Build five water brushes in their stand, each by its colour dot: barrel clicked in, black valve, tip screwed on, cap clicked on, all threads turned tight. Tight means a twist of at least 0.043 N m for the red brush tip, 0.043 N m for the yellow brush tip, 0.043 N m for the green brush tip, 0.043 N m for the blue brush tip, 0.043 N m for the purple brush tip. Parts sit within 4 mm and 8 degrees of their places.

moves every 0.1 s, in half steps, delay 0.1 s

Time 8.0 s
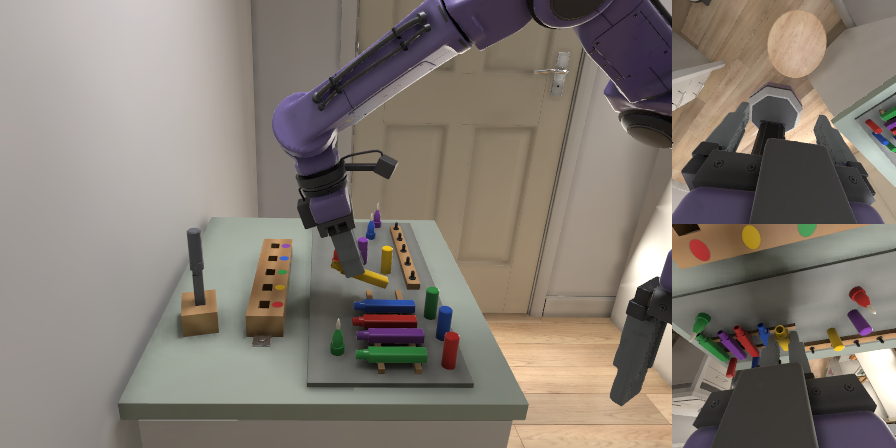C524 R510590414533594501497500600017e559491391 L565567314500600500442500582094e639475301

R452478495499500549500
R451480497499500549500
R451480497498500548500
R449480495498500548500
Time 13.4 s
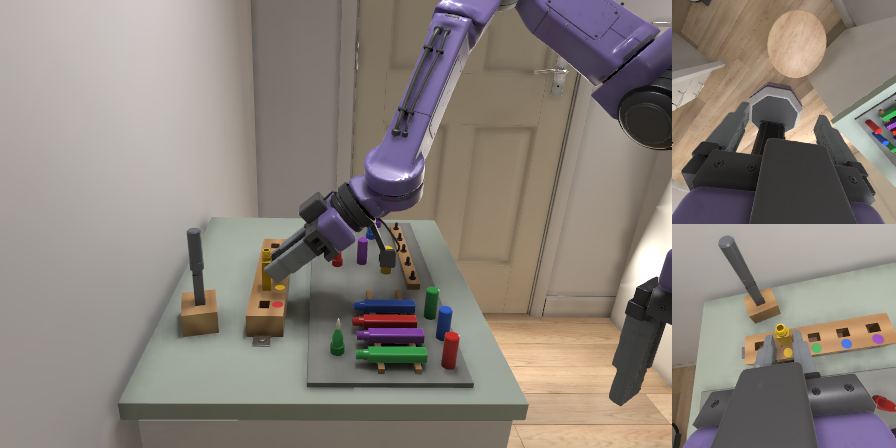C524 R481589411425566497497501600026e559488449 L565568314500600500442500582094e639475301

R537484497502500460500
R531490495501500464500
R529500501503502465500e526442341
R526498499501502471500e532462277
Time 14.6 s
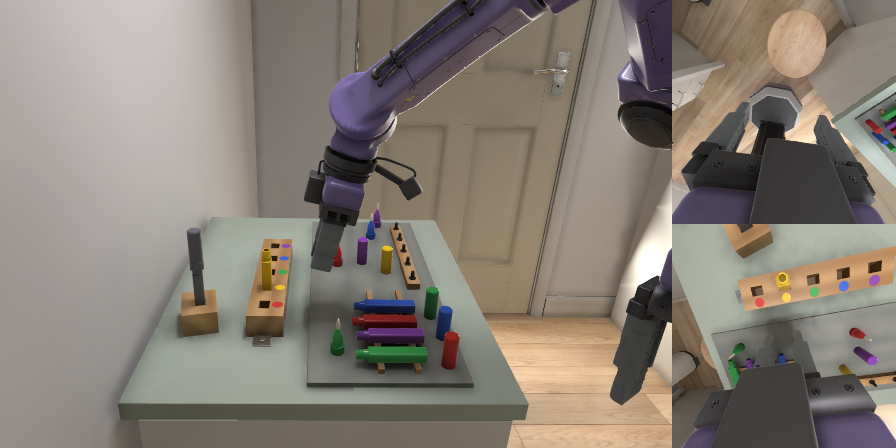C524 R499585408480598499497500600026e573481385 L565567314500600500442500582094e639475301

R550500492502500450500
R549500493502500450500
R546500494502500450500
R546500494502500452500e466524513
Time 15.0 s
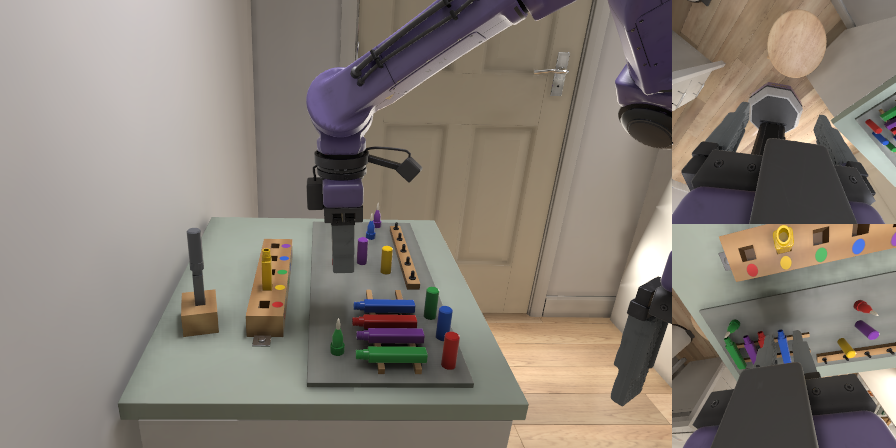C524 R507585407508600500497500600026e569483385 L565567314500600500442500582094e639475301

R545502493502500452500e463528513
R543502492502500452500
R537502492502500450500
R533502495502500450500
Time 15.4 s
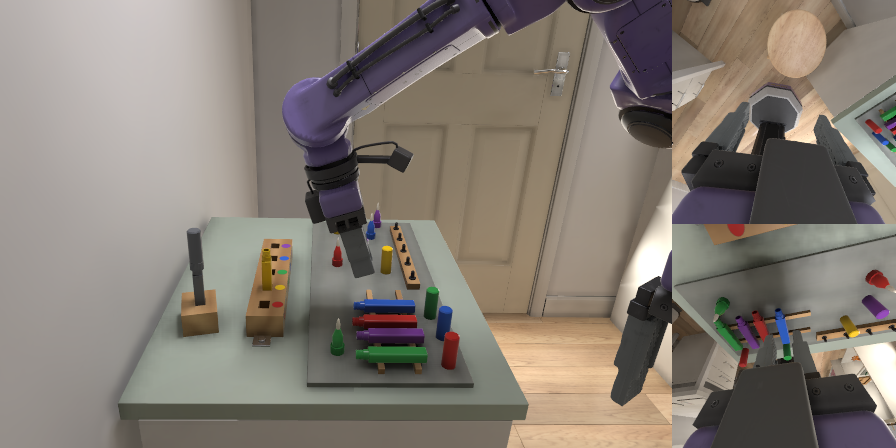C524 R514585405534594501497500600026e564487387 L565567314500600500442500582094e639475301

R530504497502500450500
R527504497501500451500
R518504498500500463500
hold
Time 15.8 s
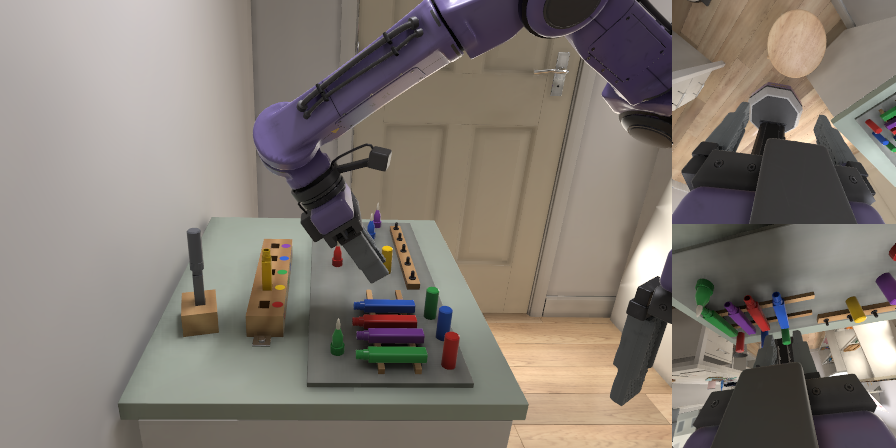C524 R518586405559581502497500600026e556494392 L565567314500600500442500582094e639475301

hold
hold
R501498498501500498500
R501500498
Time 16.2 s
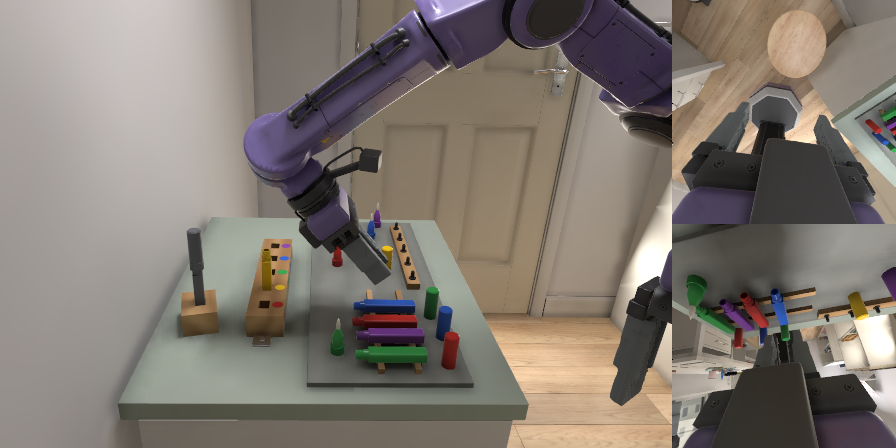C524 R519586405564577501497500600026e553497395 L565567314500600500442500582094e639475301

hold
hold
R500524500
R500546500
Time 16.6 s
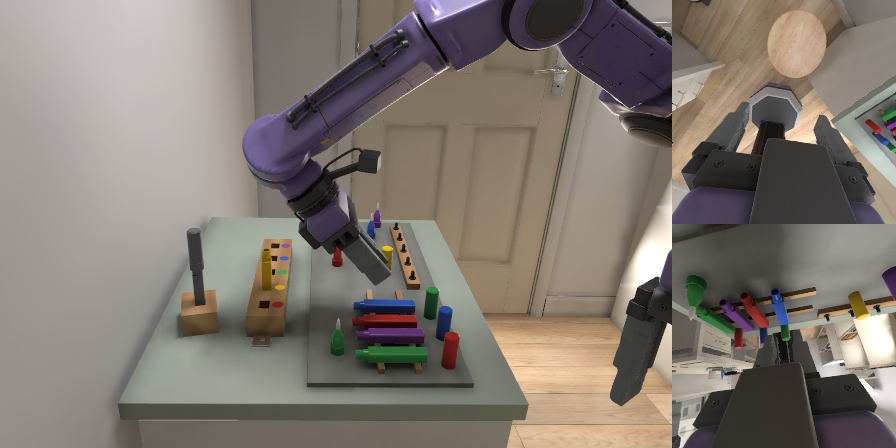C524 R519586405564576502497500600026e553497395 L565567314500600500442500582094e639475301

R500564500e484544491
R497564500
R499552502
R500536500
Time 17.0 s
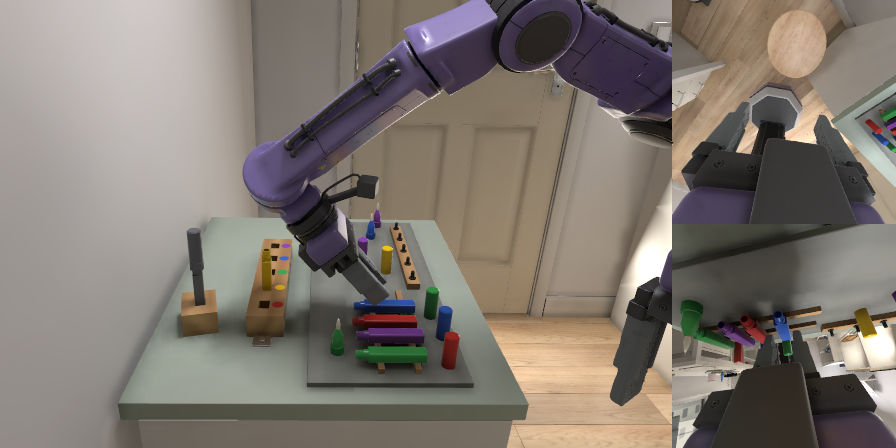C524 R519596405565576502497500600026e551503394 L565568314500600500442500582094e639475301

hold
R500508500
hold
R500500500499500502474
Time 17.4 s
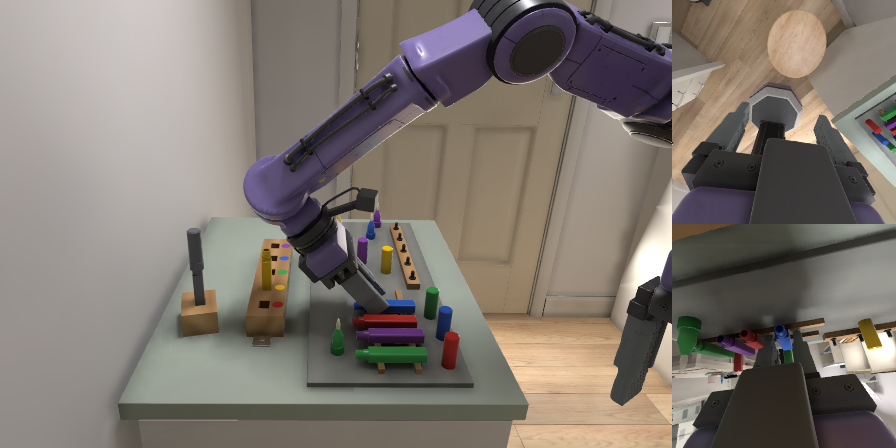C524 R519599405564576502497500600026e550506394 L565567314500600500442500582094e639475301

hold
hold
hold
R500500500
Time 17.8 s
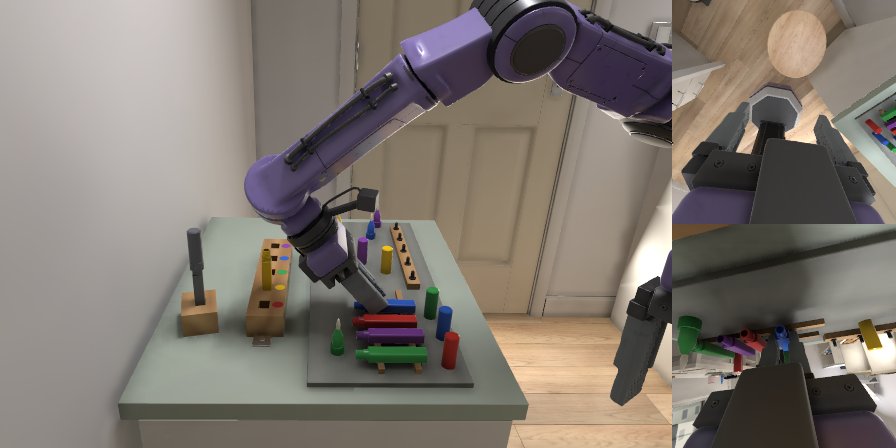C524 R519599405564577501497500600017e550506394 L565567314500600500442500582094e639475301

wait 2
R499484502501500506500
R494468505499500514500
R483458510499500529500
R473460517499500539500
R464466526499500546500
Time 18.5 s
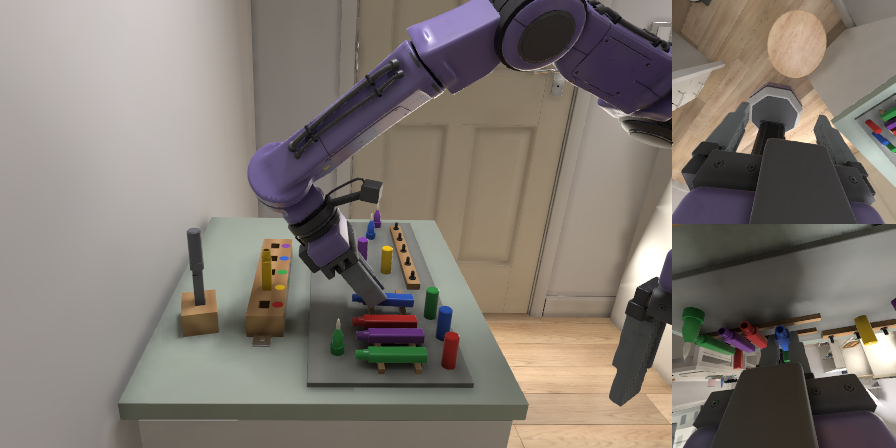C524 R518596405559581501498500600017e552501393 L565568314500600500442500582094e639475301

R457472533499500549500
R453474535499498549500e537456482
R450476535499498549500
R451476534499500549500
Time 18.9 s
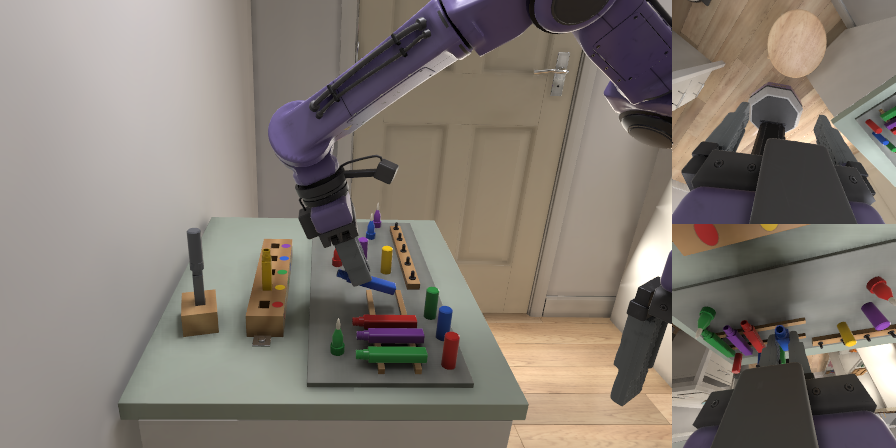C524 R512591410536593501498500600017e558492391 L565567314500600500442500582094e639475301

R452478537499500549500
R452478537499500549500
R450480538499500549500
R450482535499500549500
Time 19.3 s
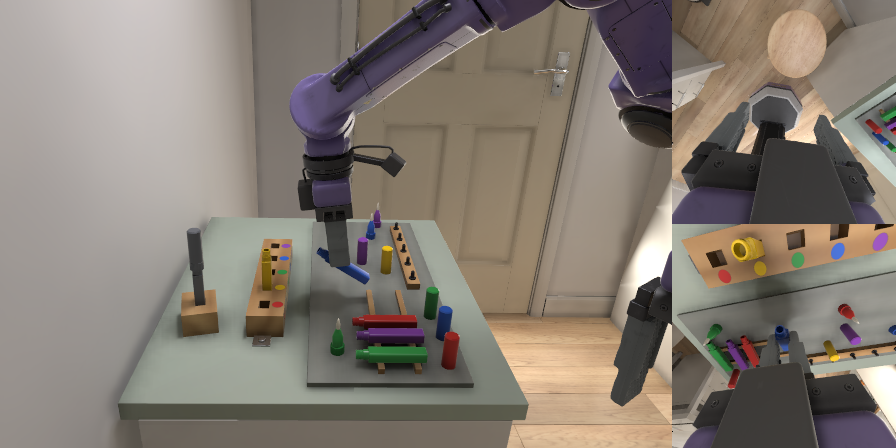C524 R504587416509600500497500600017e563486390 L565567314500600500442500582094e639475301

R450482535499500549500e518472516
R450482535499500549500e514470525
R449482537498500550500e510468537
R449484537498500550500
